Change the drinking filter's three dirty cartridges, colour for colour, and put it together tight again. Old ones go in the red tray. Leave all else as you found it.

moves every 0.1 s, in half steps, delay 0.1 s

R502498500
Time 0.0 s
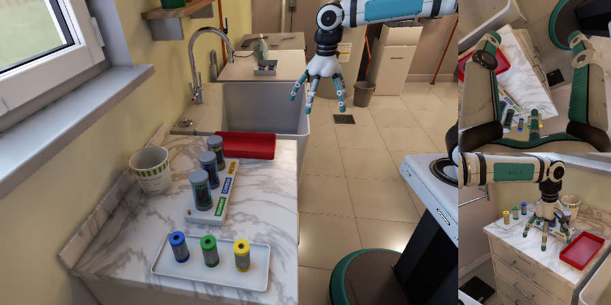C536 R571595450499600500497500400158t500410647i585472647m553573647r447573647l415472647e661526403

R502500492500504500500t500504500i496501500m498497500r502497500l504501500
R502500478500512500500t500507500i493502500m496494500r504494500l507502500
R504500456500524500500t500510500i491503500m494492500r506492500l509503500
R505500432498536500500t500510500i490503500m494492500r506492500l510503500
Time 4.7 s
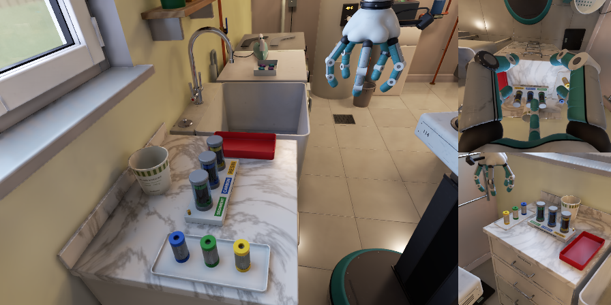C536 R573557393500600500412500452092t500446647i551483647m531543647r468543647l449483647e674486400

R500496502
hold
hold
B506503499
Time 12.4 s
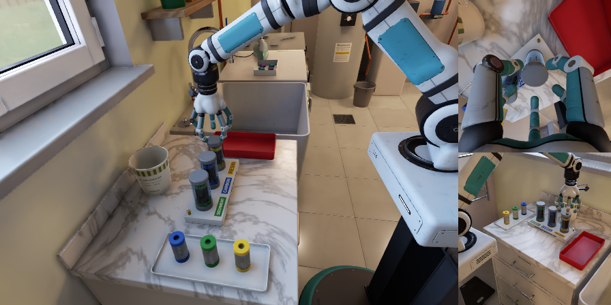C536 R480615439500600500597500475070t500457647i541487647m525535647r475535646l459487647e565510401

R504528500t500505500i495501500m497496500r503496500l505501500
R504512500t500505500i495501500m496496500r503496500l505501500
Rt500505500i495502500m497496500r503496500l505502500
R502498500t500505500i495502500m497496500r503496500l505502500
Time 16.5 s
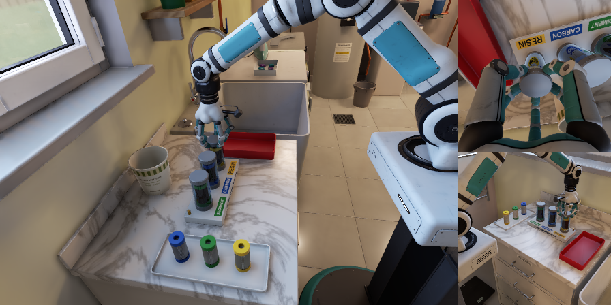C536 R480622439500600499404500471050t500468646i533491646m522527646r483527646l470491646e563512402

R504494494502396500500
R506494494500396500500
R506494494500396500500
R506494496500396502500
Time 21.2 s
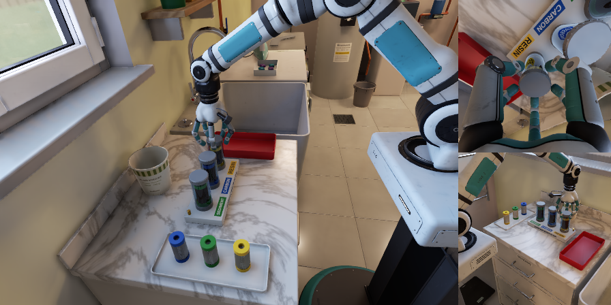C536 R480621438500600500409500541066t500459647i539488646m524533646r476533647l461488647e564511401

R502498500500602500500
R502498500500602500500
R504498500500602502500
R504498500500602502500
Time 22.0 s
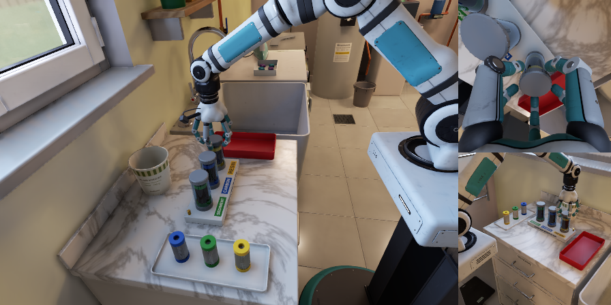C536 R480621438500600500541500591066t500459647i539488646m524533646r476533647l461488647e564511401

R502498500500602500500
R502498500500602500500
R504498500500602500500
R504498500500602500500
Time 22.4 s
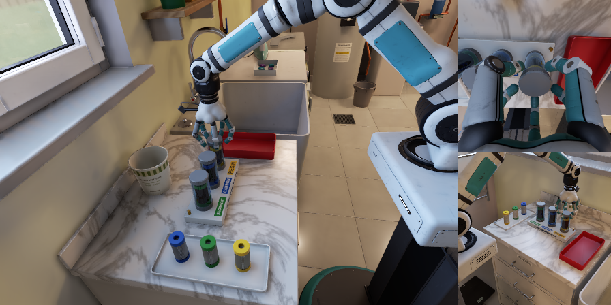C536 R480621438500600500593500536066t500459647i539488646m524533646r476533647l461488647e563512401

R502498500500588502500
R502498500500550500500
hold
hold
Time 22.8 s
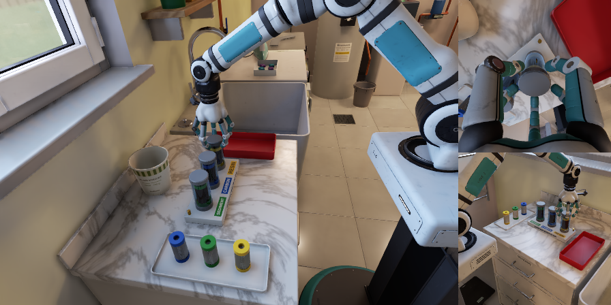C536 R480621438500600500597500477066t500459647i539488646m524533646r476533647l461488647e564511402

hold
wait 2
R502500502
hold
hold
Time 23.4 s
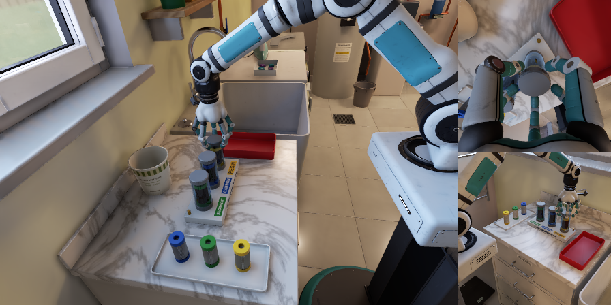C536 R480621438500600500597500476066t500459647i539488646m524533646r476533647l461488647e563512402

R502498500500498502500t500501500l501500500
R502498500500496502500t500504500i496501500m498497500r502497500l505501500
R504498500500494500500t500505500m497496500r503496500
R504498500500490500500t500505500i495501500l505502500
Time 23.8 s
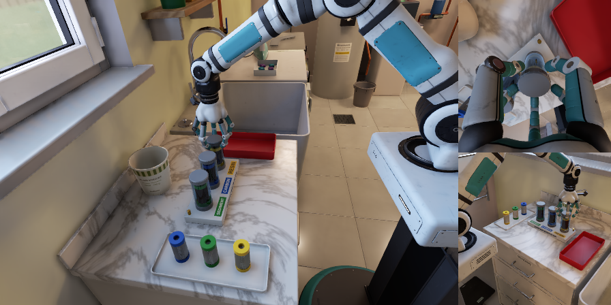C536 R480621438500600500597500478064t500461647i538488646m523533646r476533646l462488647e564512402

R502498500500470500500t500502500i495501500m497496500r503496500l505502500
R502498498500448500500t500500499m497496500r503496500l503501500
R504498498500424500500i500499500m497496500r503496500l501500499
R504498500500406500500t500507498i492502497m496494497r504494497l509504496
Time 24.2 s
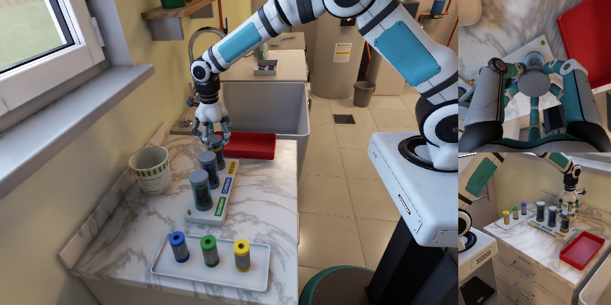C536 R480621438500600500600500500055t500464647i534489647m520529647r479528647l467489647e564512402

R502498500500400500500t500520493i474508488m485479488r515480488l526510487
R502498500500400500500t500531485i460513475m477468476r523469476l540514475
R502498500500400500500t500533481i456514470m475464470r526466471l543514470
R504496500500400500500t500532482
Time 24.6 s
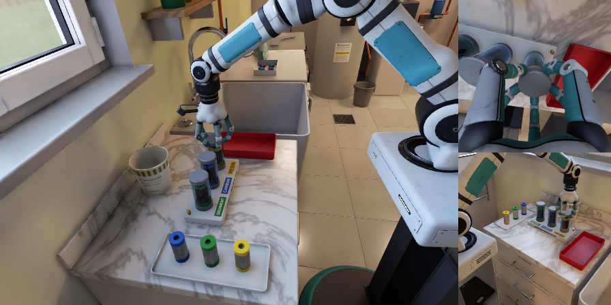C536 R480621438500600500574500567050t500466646i533490646m519528646r481526646l469490646e563512402

R504496500500398500500
R502496500500398500500l541513471
R504496500500400500500m476463471
R504496498500400500500
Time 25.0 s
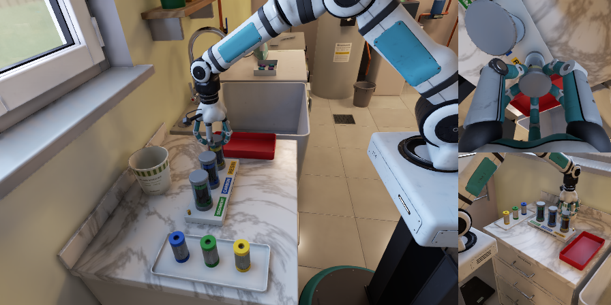C536 R480621438500600500506500600050t500467646i533491646m518528646r481526645l470490646e564512402

R504496498500400500500
R504496498500400500500
R504496498500398500500
R504496498500398500500
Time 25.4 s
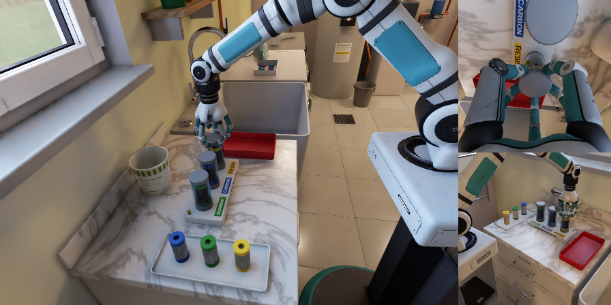C536 R480621439500600500435500576050t500467645i533491646m518528646r481526645l470490646e564511401

R504496498500400500500
R504496498500400500500
R504496498500400500500
R506496498500398500500
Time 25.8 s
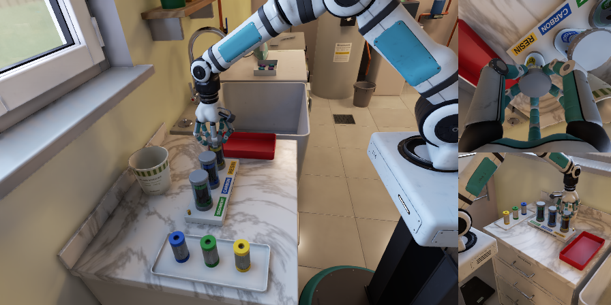C536 R480621439500600500400500509050t500467645i533491646m518528646r481526646l469490646e564511402

R506496498500398500500
R506496498500400500500
R506496498500400500500
R506496498500400500500
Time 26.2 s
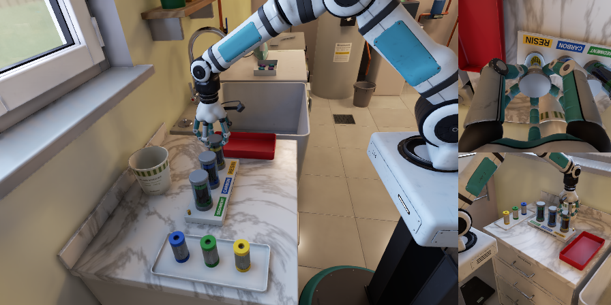C536 R480621438499600500422499437050t500467645i532491646m518528646r481526646l469490646e564511402

R506496498500400500500m477462470r527467471
R506496498500398500500
R506496500500398500500
R506496500500400500500
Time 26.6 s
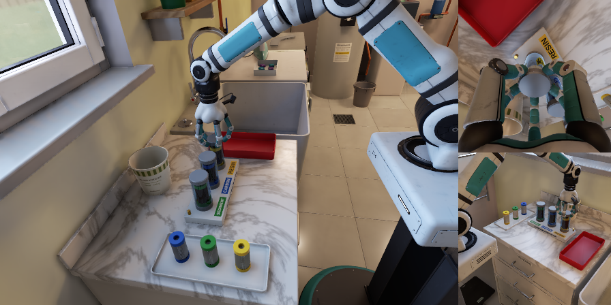C536 R480621438500600500488500401050t500467645i532491646m518528646r481526646l469490646e564511401

R506496500500400500500
R506496500500398500500
R506496500500400500500
R506496500500426500500
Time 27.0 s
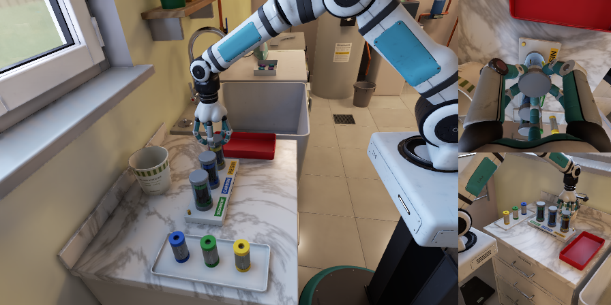C536 R480621438500600500560500420050t500467645i533490646m518528646r481526645l469490646e564511401

R506496500500466500500
hold
hold
R502498500500500500500
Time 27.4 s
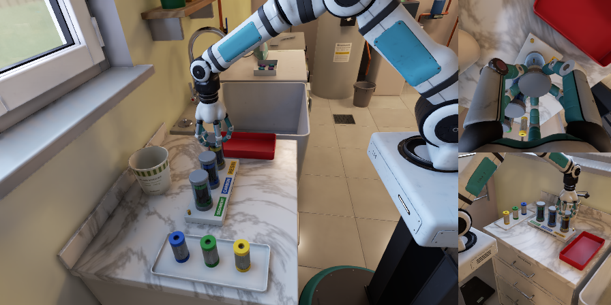C536 R480621438500600500583500445050t500467646i533490646m518528646r481526645l469490646e564511401

hold
hold
hold
R504496502500504500500t500526486i464512478m480468478r523473479l535510479
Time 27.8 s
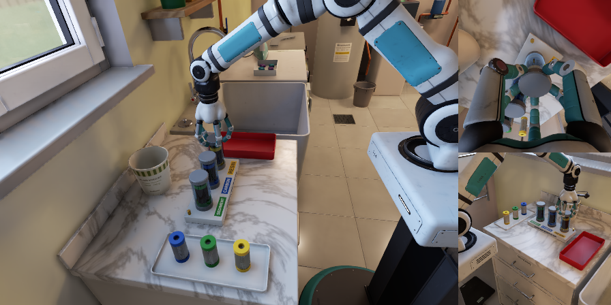C536 R480621438500600500584500445050t500467645i533490646m519528646r481526645l469490646e564511401

R506496502500506500500t500510496i485505494m492486494r510488494l515504494
Rt500499500i500501500m499500500r500499500l501500500
R506496502500504500500i500501500m500501500r499500500l499500500
Ri500501500
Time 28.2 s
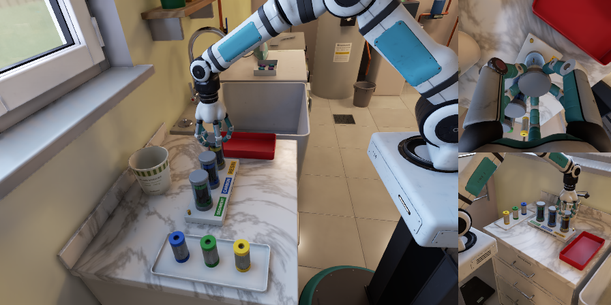C536 R480620438500600500582500443053t500465646i534489646m520528646r480527646l468490646e564511401

R504498502500506500500t500500499r500501500
R504498500500520500500t500499499i502500499m501502499r500502499l499500499
R504498500500538500500t500497499i504499499m503503499r499503499l498499499
R504498500500566500500t500497500m503503500l498498499
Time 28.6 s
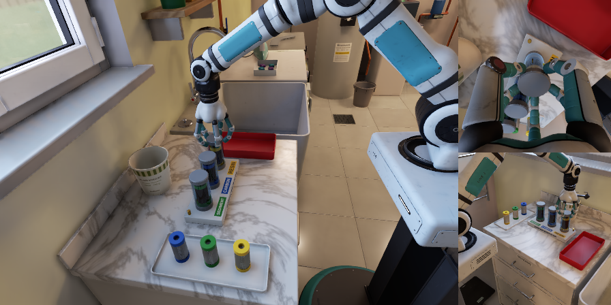C536 R480620438500600500575500434056t500463646i535489646m520530646r480529646l465490646e564511401

R502498500500590500500i502499500m502502500
R502498500500600500500t500500501
R502498500500602500500t500501500r499501500
R502498500500602500500m501501501r499501501l499499501
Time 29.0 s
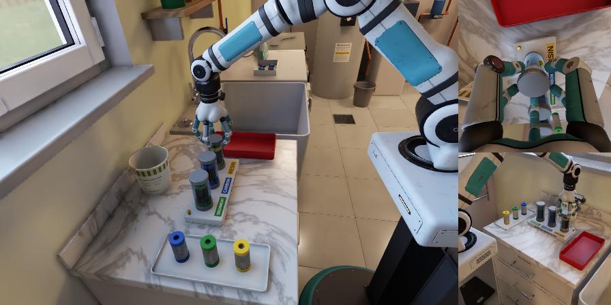C536 R481620438500600500517500402061t500461646i538488646m522532646r478531645l463488646e564511401

R502498500500602500500t500500501i500500501
R502498500500602500500t500499501r499501501l499500501
R502498500500602500500i501499500l499500500
R502498500500602500500t500499500m501500500r499501500
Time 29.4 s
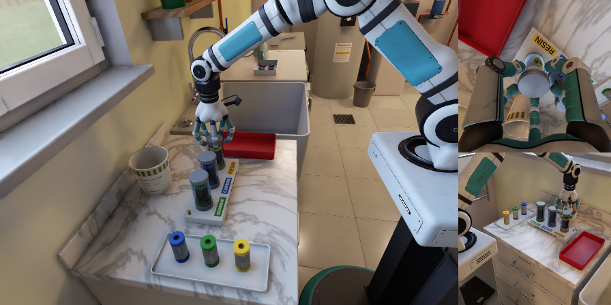C536 R481620438500600500443500418063t500461647i538488647m523533647r477532646l462488647e564511401

R502498500500602500500t500499500
R502498500500602500500t500499500
R502498500500602500500
R502498500500602500500
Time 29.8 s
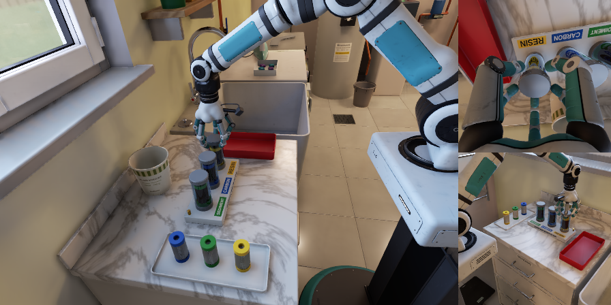C536 R480620438500600500402500482065t500460647i539487646m524533647r476533646l462488646e564511401

R504498500500602500500
R504498500500602500500
R502498500500602502500
R502498500500602502500
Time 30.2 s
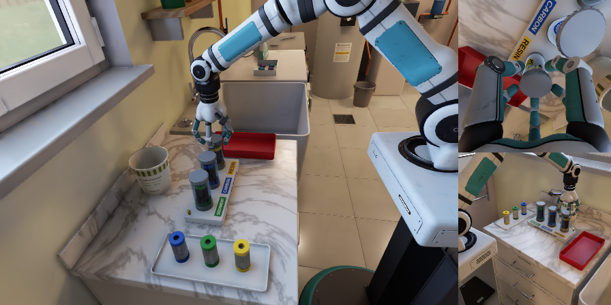C536 R480620438500600500423500564065t500460647i539487646m524533647r476533646l462488646e564511401

R502498500500602500500
R502500500498602500500
R502500500500602500500
R504498500500602500500
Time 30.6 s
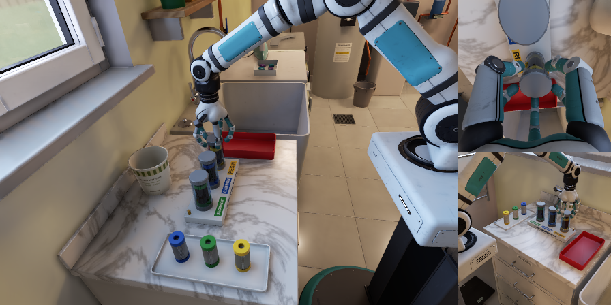C536 R480620438500600500481500598065t500460647i539487646m524533647r476533646l462488646e564511401

R502498500500602500500
R502498500500602500500
R502498500500602500500
R502498500500602500500
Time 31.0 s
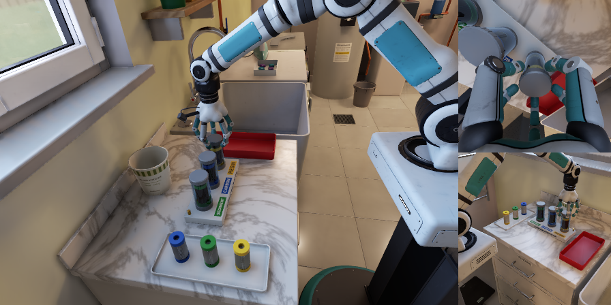C536 R480620438500600500556500583065t500460647i539487646m524533647r476533646l462488646e564511401

R502498500500602500500
R502498500500602500500
R502498500502602500500
R504498500502600500500
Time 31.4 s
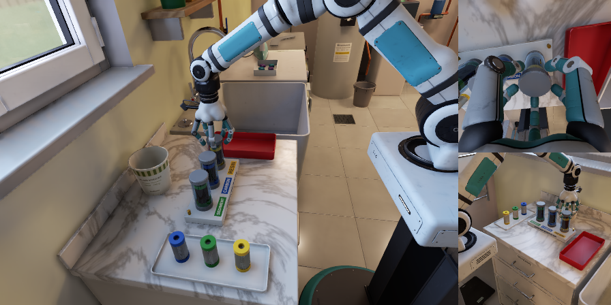C536 R480620438500600500598500519065t500460647i539487646m524533647r476533646l462488646e564511402

R504498500500574502500
R502498500500534502500
hold
hold
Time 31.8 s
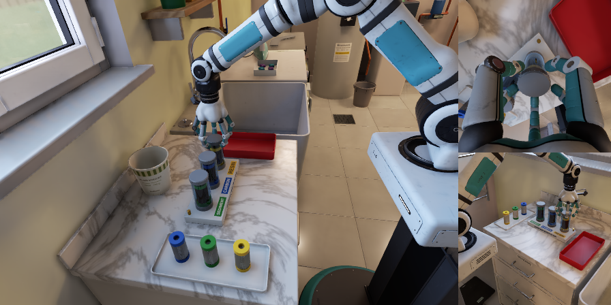C536 R480620438500600500597500476065t500460647i539487646m524533647r476533646l462488646e564511401

hold
R504498500500496500500t500504500i497501500m498497500r502497500l503501500
R504498500500494500500t500505500m497496500l504501500
R502498500500494500500t500505500i496501500m497496500r502496500l504501500
R502498500500490500500t500501500i496501500m497496500r502496500l504501500
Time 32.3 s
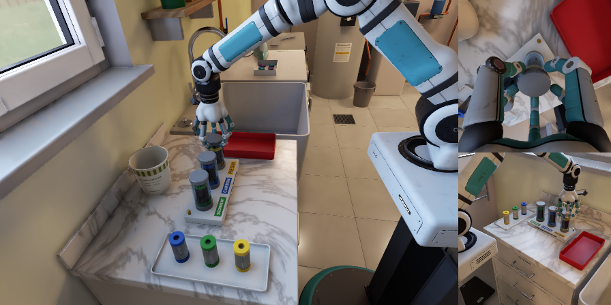C536 R481620438500600500598500478060t500462647i537488646m523531647r478531646l464488646e564511401

R502498500500470500500t500499500m497496500r502497500l504501500
R504498500500448500500i496501501m497496500r503497500l504502500
R504498500500424500500i501500500m500499500r503497500l499501500
R502498500500408500500m501500500r503497500
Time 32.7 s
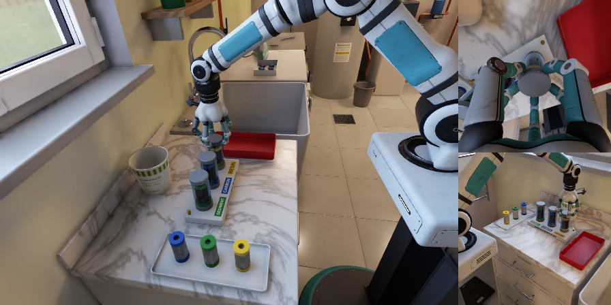C536 R481620438500600500600500501055t500462647i535489647m520528647r480528646l467488647e564511401

R502498500500400500500t500506498i493502497m496493497r503496498l507503497
R502498500500398500500t500519493i474508489m485478488r514481489l525508489
R500496500500400500500t500529486i460512477m476466475r523469476l538512477
R502496498500400500500t500532482i455514470m474462468r526466470l542513471
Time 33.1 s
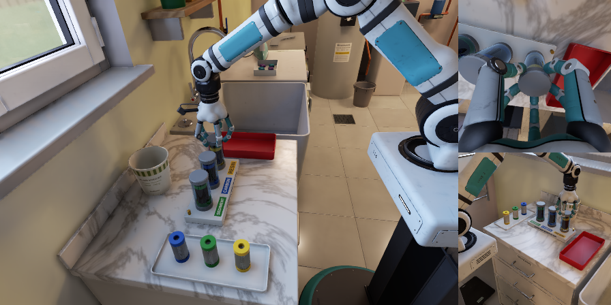C536 R481621438500600500574500568051t500464646i535490646m519528647r481525646l468490646e564511401

R502496498500398500500i456513471
R502494498500398500500l541513472
R502494498500400500500t500530483
R502494498498400500500
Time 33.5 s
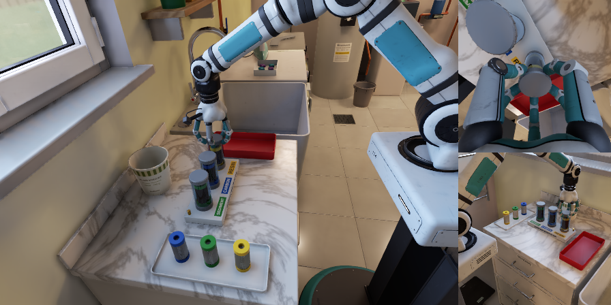C536 R480621439500600500506500600049t500466645i533491646m518528646r481525646l469490645e564511401

R504494496498400500500
R504494496500400500500
R504494496500398500500
R504494496500398500500
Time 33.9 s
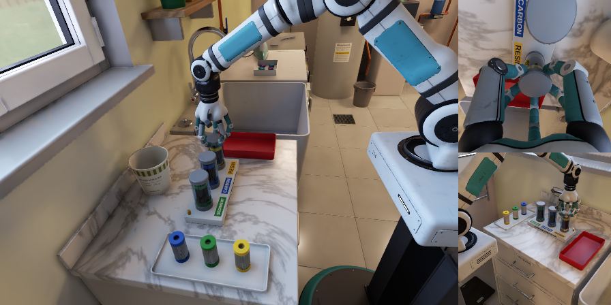C536 R480620439500600500435500576049t500466645i533491646m517528646r481525646l469491645e564511401

R506494496500400500500
R506494496500400498500t500530484m476461469r527467471l540514472
R506494496500400498500
R506494496500398500500
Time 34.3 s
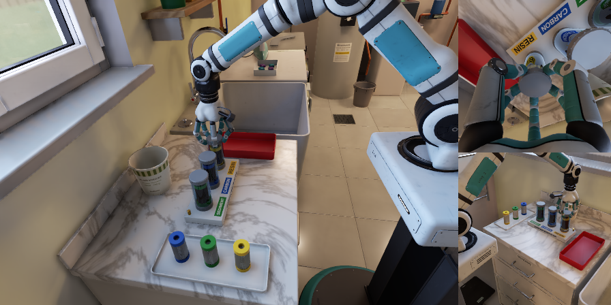C536 R480620439500600500400500510049t500466645i533491646m517528646r480525646l469491645e564511401

R506494496500398500500
R508494496500400498500
R508494496500400498500
R508494498500400500500m477460468r528467470
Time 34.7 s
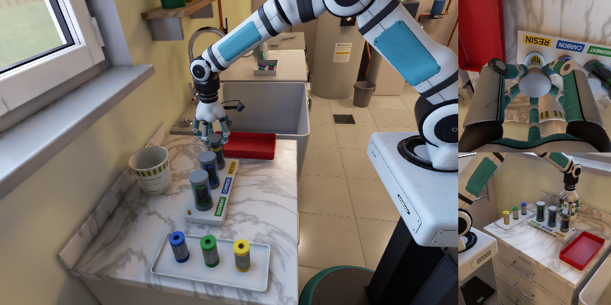C536 R480620438500600500422500438049t500466645i533491646m517528646r480525646l469491645e564511401

R508494498500400500500
R508494498502398500500
R508494498502398500500
R508494500500400500500
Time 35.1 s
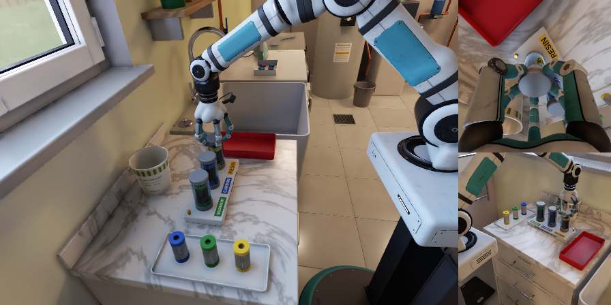C536 R480620438500600500488500401049t500466645i533490646m518528646r481525646l469491645e564511401

R508494500500400500500
R508494500500400500500
R506494502500400500500i457514471m477461469r528468471
R506492502500426500500
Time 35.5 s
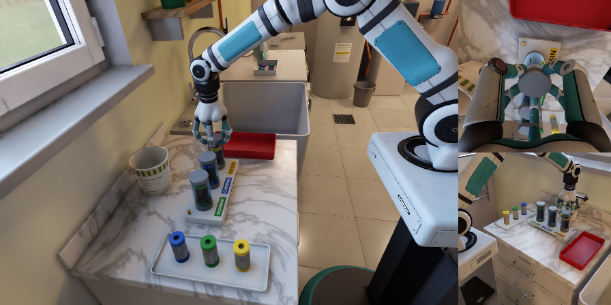C536 R480620438500600500560500420049t500466645i533490646m518527646r481525646l469491645e564511401

R506488502500466500500
hold
hold
R504498500500500500500
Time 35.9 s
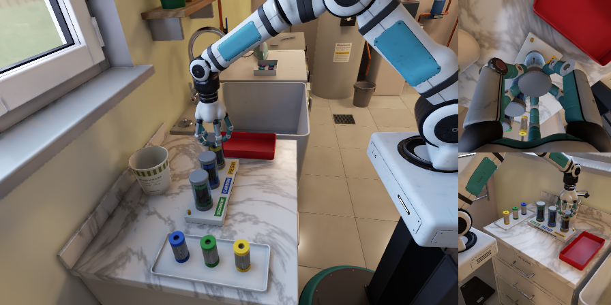C536 R480620438500600500583499445049t500466645i533490646m518527646r481525646l469491645e564511401

hold
hold
hold
R502498500500500500500t500530484i457515470l540514472
hold
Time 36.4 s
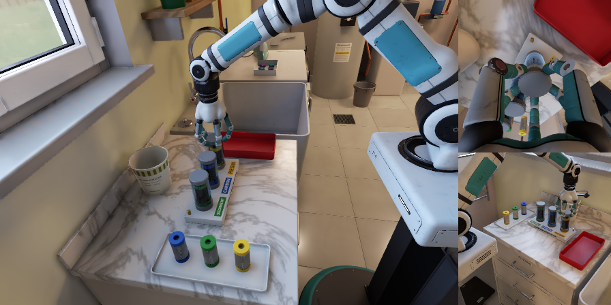C536 R480620438500600500584500445049t500466645i533490646m518527646r481525646l469491645e564511401

hold
hold
R504492502500504500500t500527486i460514474m477464473r525470475l537513476
R506488502500506502500t500513495i480507492m489481491r513485492l519506492
R506488502500506502500t500499500i500501500m499500500r500499500l501500500
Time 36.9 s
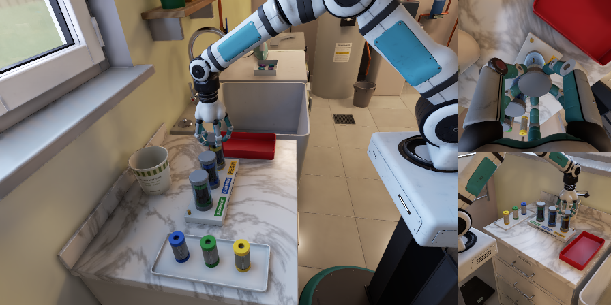C536 R480620438501600500583499444049t500466645i533490646m518527646r481525646l469491645e564511401

Ri500501500m500501500r499500500l500499500
Ri500500499r500500499l500500499
R504492502500506500500t500501499i500501499m500500499r501500499l501501499
R502494502500520500500t500500499i501500499m501501499r500501499l500501499
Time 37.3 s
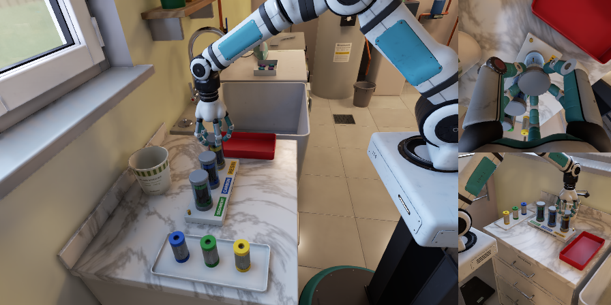C536 R480619438500600500581500442054t500463646i535489646m519529647r479527646l466490647e564511401

R502496500500538500500t500497499i503499500m503503500r499503499l498500499
R504498500500566500500i503499500
R504500500500590500500t500497500r499502500l499499499
R502500500500600500500t500500501i501500500m500501500
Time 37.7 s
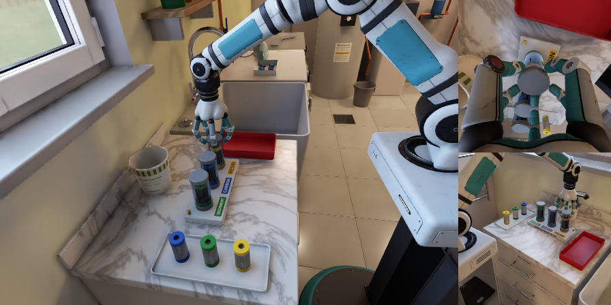C536 R481619438500600500553500415060t500460645i538489646m521531646r479529645l464490646e564511401

R502500500500602500500t500502500
R502498500500602500500l501499500
R502498500500602500500
R502498500500602500500r500499500
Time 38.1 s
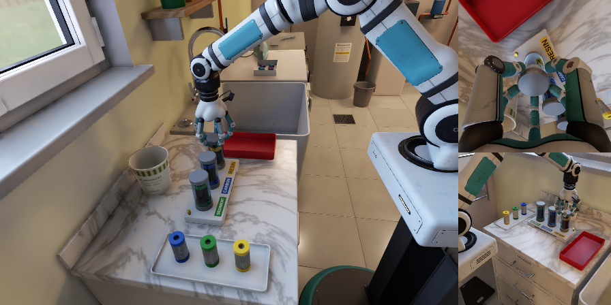C536 R480619438500600500478500402060t500462645i538489646m521532646r479530646l463490645e564511401

R502500500500602500500r500499500
R502500500500602500500l501500500
R502498500500602500500
R504498500500602500500
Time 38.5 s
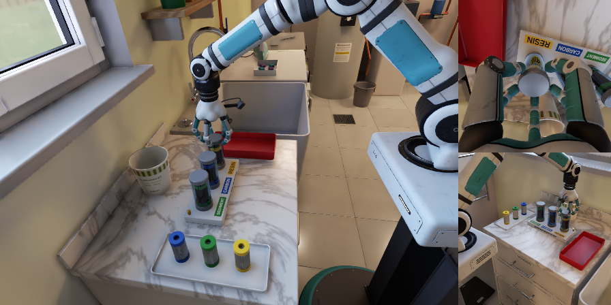C536 R480619438500600500416500446060t500462645i538489646m521532646r478530646l464489645e564511401

R504498500500602500500
R502500500500604500500
R502500500500604500500r500498500
R502498500500602500500
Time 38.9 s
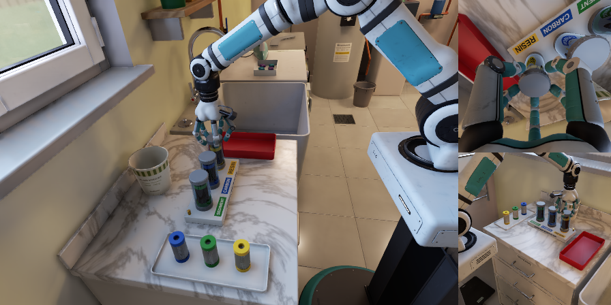C536 R480619438500600500402500522060t500462645i538489646m521532646r478530646l464489645e564511401

R504498500500602500500r500498500
R504498500500602502500
R502498500500602502500r501498499
R502500500500602500500
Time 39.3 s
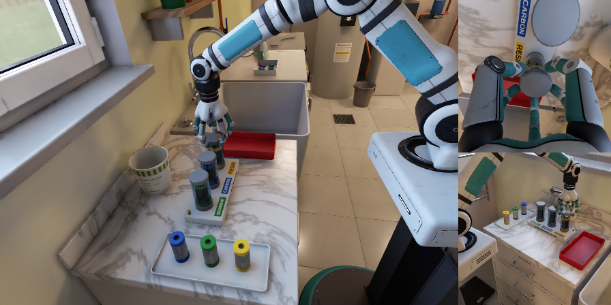C536 R480619438500600500446500584060t500462645i538489646m521532646r478530646l464489645e564511401

R502500500500602500500r501499500
R502498500500602500500
R504498500500602500500
R504500500500598500500r499500500
